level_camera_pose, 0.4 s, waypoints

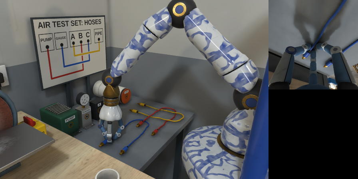R -92 491 734, -4 100 -6, 87 1 -49, 17, tips 0 -16 147, 16 9 146, -13 7 147. Base. Camera 506, 0 36 93, 100 -1 0
R477623433496600494587501451017t500500500i500500500m500500500 B500500500

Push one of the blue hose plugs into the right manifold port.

R477624433496600494587501451000t500508500i496497501m507496500
